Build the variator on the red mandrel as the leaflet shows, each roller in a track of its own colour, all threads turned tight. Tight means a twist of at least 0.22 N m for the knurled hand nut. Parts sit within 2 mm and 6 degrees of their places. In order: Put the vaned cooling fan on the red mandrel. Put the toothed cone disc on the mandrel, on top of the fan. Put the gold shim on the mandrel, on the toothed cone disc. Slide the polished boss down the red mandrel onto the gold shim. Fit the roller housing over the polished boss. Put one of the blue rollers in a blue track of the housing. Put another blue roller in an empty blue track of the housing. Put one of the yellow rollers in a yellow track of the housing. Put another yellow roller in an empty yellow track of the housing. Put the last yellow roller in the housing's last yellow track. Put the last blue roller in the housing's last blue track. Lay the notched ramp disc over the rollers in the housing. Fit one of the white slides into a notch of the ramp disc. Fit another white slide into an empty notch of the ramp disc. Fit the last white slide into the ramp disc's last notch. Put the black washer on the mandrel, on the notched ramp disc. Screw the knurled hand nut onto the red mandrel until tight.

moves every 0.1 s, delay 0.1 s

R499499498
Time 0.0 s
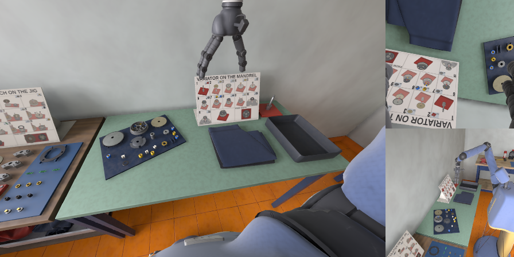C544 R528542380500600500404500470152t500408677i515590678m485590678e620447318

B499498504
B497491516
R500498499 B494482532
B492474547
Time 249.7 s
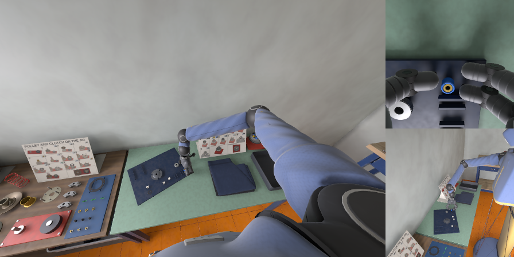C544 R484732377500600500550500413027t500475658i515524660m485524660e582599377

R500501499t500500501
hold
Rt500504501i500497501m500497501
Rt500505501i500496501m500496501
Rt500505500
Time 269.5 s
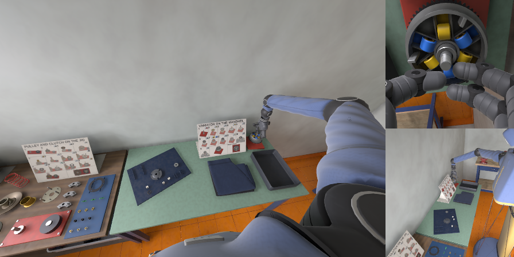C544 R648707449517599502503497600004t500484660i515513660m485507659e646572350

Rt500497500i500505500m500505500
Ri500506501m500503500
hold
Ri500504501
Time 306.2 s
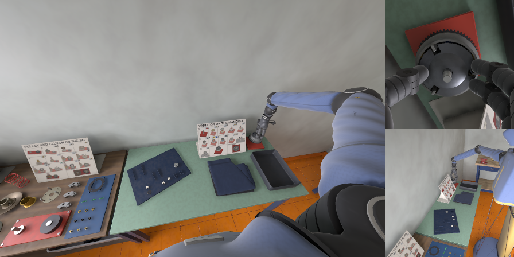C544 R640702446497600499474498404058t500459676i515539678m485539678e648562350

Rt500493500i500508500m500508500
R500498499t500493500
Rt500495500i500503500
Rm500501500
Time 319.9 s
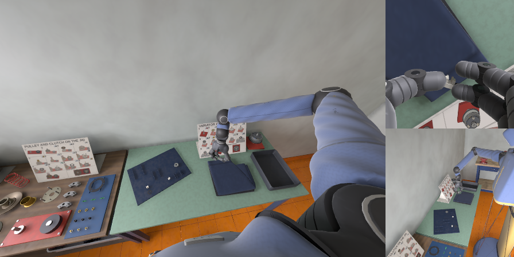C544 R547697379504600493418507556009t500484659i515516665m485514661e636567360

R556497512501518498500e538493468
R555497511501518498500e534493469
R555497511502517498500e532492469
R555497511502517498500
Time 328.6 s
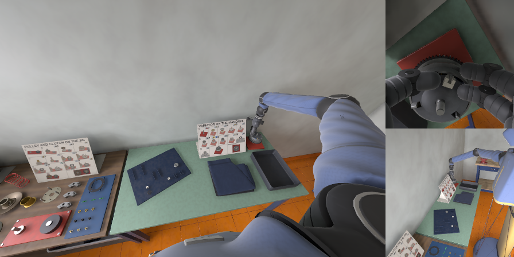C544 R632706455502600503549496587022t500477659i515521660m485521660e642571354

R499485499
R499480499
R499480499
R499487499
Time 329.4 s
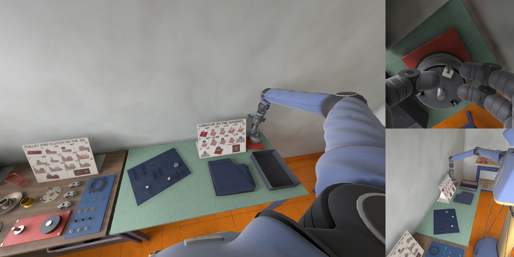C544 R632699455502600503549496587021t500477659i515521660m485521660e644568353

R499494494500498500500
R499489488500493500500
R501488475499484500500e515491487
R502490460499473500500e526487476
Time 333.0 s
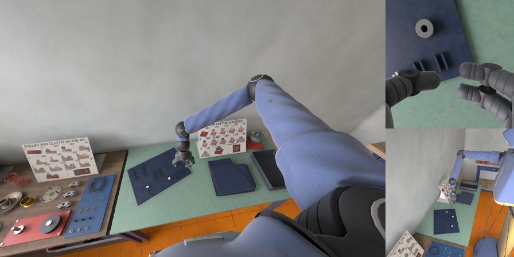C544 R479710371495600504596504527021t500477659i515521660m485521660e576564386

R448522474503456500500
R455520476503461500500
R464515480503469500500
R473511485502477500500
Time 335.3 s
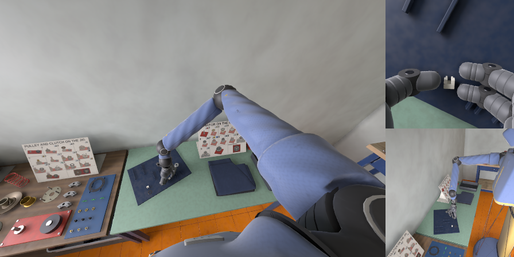C544 R453730358493600504550500587021t500477659i515521660m485521660e539576385

hold
Rt500505500i500495500m500495500
hold
Rt500505500i500495500m500495500
Rt500504500i500495500m500495500
Rt500503500i500495500m500495500
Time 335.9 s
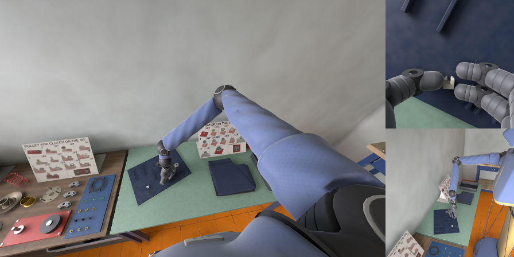C544 R453730358493600504550500587012t500482659i515516660m485517660e539576385

Rt500503500i500495500m500495500
Rt500499500i500495500m500498500
Rt500499499i500495500m500500499
Rt500501499i500500499m500498499
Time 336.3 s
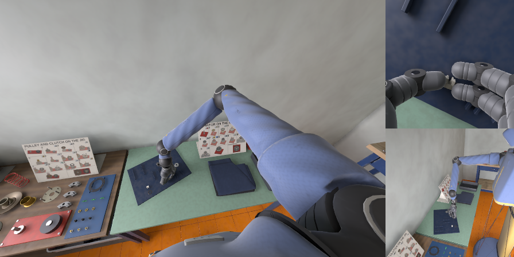C544 R453730358493600504550500587006t500484660i515511660m485513661e539576385

Rt500503498i500500499m500498499
R499496499m500497499
R499492499t500503499
R499489499
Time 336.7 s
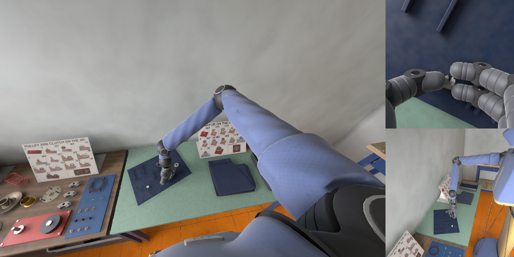C544 R453730358493600504550500587005t500484659i515510659m485514660e539576386

R500486499
R500488499500499500500
hold
hold
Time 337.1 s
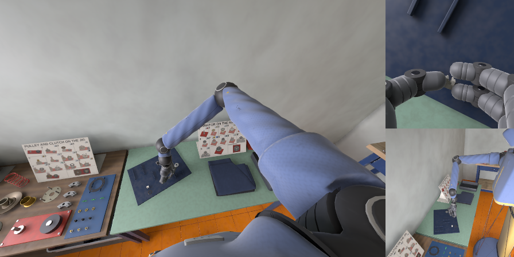C544 R453725358492600504549500587005t500484659i515510659m485514661e540573386

hold
Ri500499500
Ri500503502
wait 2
Ri500503502
Ri500503501
Ri500503501
Ri500503501
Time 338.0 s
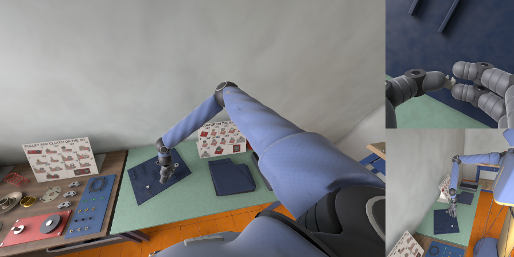C544 R453725358492600504549500587007t500484659i515514662m485514661e540573386

Ri500503501
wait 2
R504489500500502500500
R511481501500504500500
R527477504500507500500e529483504
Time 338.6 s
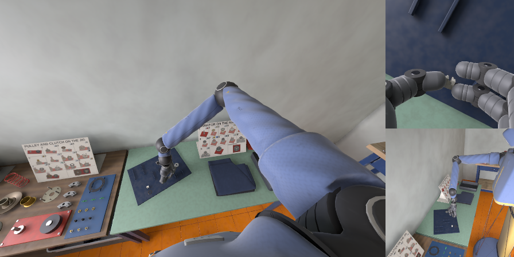C544 R454724358493600504550500587009t500484659i515517663m485514661e541572386

R541480507499511500500e545483504
R550480510498513500500e556484502
R553479511498514500500e560485499
R553479511498514500500e561482497
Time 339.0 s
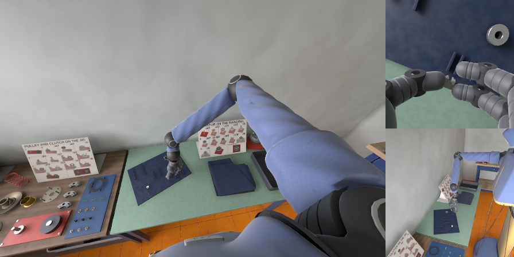C544 R469715361493600504561502579009t500484659i515517663m485514661e557565388

R552480509498514500500
R553479510498514500500
R553480509498514500500
R554482510498514499500e560484485
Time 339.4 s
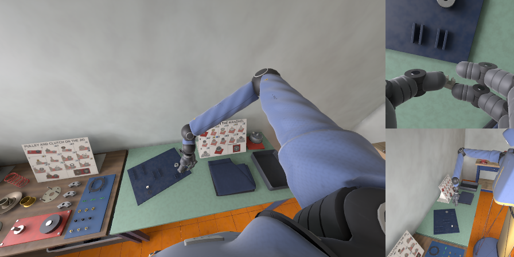C544 R491707366492600503576504565009t500484659i515517663m485514661e583557385

R553484510498514499500e557486482
R554486511499514499500e558488479
R555488511499515499500
R556490511498515500500
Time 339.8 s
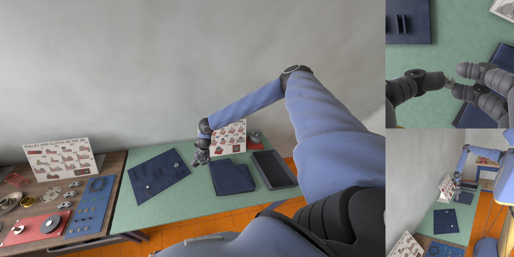C544 R513701371493600502588505548009t500484659i515517663m485514661e607552378

R555491512498514500500e554492470
R556493512499514499500e549493470
R555495511499514499500e548499468
R556497511498514499500e555513460
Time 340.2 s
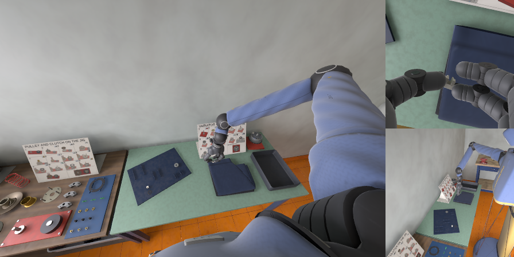C544 R536697377493600501596506528009t500484659i515517663m485514661e630548366

R556497512498514500500e555521454
R558498512499514499500e548517456
R557497512499514499500e538505462
R556497512499515499500e530499467
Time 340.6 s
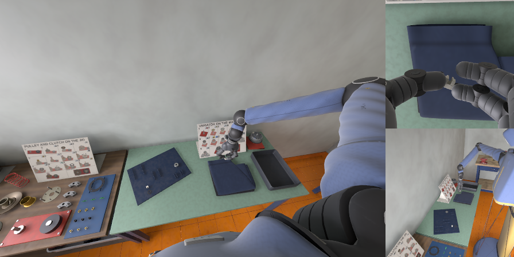C544 R560696382493600500599507508009t500484659i515517663m485514661e651553348

R555497512499515499500e528498468
R555497512499514499500e525500469
R556497512499514499500e523500470
R557497513499514499500e518500475
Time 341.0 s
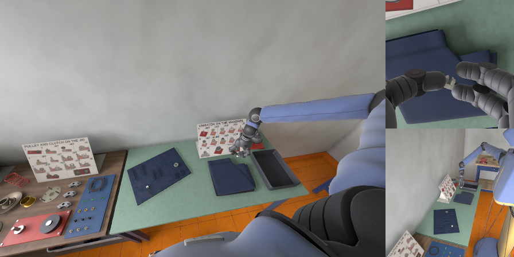C544 R583696388493600499599506487009t500484659i515517663m485514661e663553334

R556498514498515499500
R553498518499515499500
R551499523499515499500
R548500528499515499500
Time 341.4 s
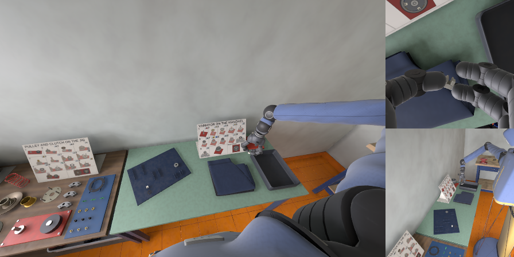C544 R606696395494600498594505466009t500484659i515517663m485514661e670553324

R545500533499515498500e494500509
R541501537499515498500e488500519
R537501541499515498500e483502525
R533503545499515499500e478505531
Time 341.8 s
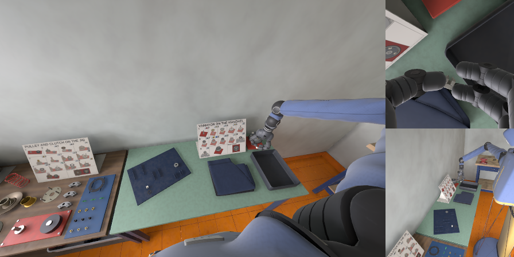C544 R625697409494600497584504447009t500484659i515517663m485514661e669553326

R529504547499515499500e472505536
R527504549500515498500e469510540
R525502550500514498500e464512542
R524503548500513498500
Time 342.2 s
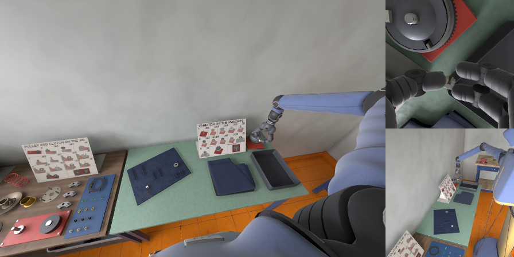C544 R639698429494600496571502429009t500484659i515517663m485514661e659555339

R521503544500512498500
R516503533500510498500
R510500523501507498500
R505499511
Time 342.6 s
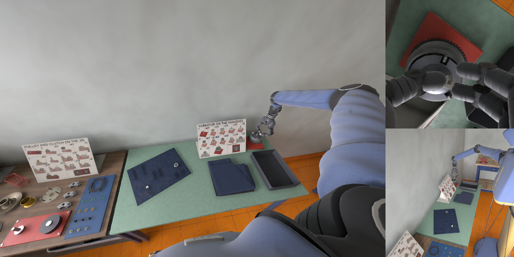C544 R648701447494600495557499418009t500484659i515517663m485514661e644561353

hold
hold
hold
R500499497502501497500
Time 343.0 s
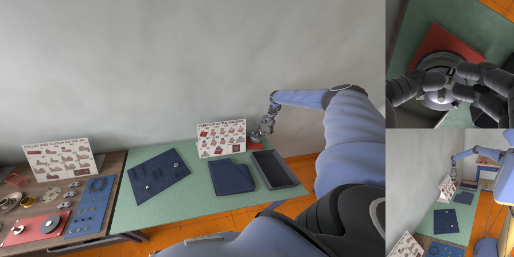C544 R649701451495600496555499416009t500484659i515517663m485514661e642562355

R500500497504503494500
R500500496505503493500
R499500496505503493500
R500500495506503493500
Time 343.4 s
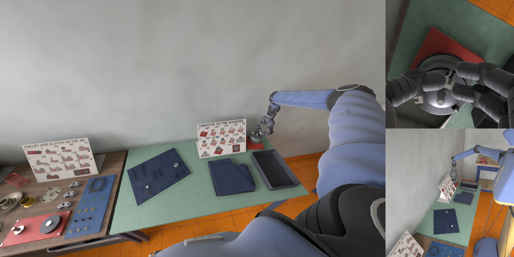C544 R650702450501600500552500415009t500484659i515517663m485514661e645561352

R500500496506503494500
R500500497504502496500
hold
R500500499
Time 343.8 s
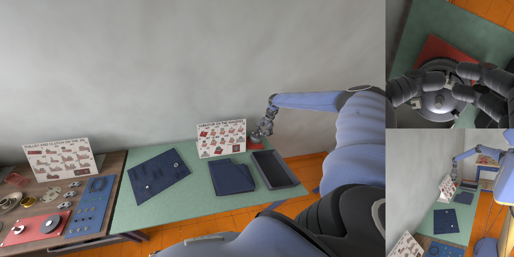C544 R650703450510599507549502413009t500484659i515517663m485514661e649560349

R500500499
R501500498
R501499498
R501499498
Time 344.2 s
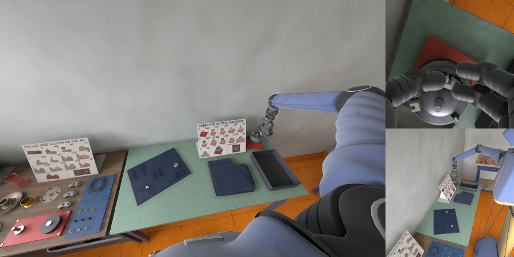C544 R651704450510599507549502413009t500484659i515517663m485514661e649560349

hold
hold
hold
R500499498
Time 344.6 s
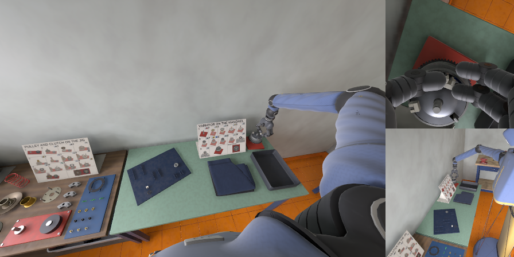C544 R651704450510599507549502413009t500484659i515517663m485514661e649560349

R500500498
R499501498500500499500
R498501499501500498500
R498501498501500496500
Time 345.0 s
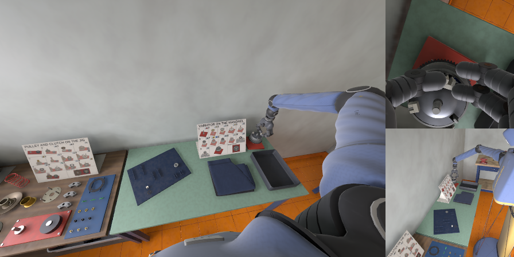C544 R651704450510599507549501413009t500484659i515517663m485514660e649561349

R499500498502500494500
R498500498502500493500
R498500498502500493500
R498500498501500495500i500503501
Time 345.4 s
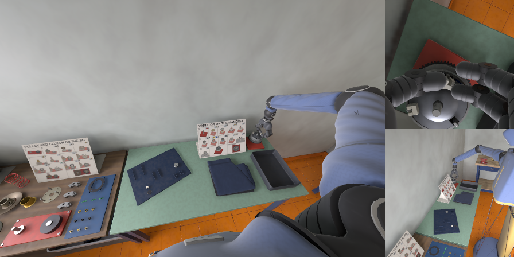C544 R651705450517598510549500413008t500484659i515517663m485513660e649560349

Rt500501500
Ri500503501
Ri500503501
Ri500504501
